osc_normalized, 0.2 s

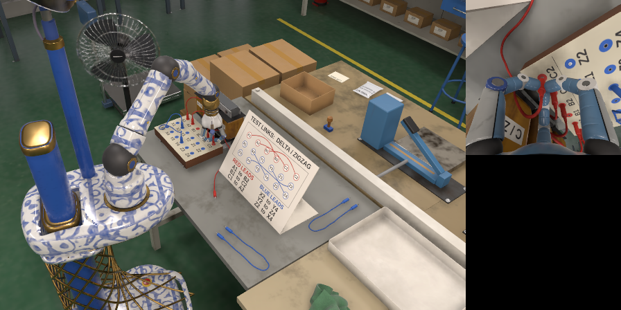R 466 326 77, 2 0 -100, -71 70 -2, 7, tips 0 -14 132, 8 6 131, -8 7 131. Base. Camera 55 -1206 1359, 24 72 -65, 95 -30 1

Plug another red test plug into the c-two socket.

[0.002, 0.000, -0.015, 0.000, 0.000, 0.000, 1.00, 0.000, 0.057, -0.044, -0.069, -0.040, -0.069, 0.065, -0.037, -0.072, 0.000, 0.000, 0.000]
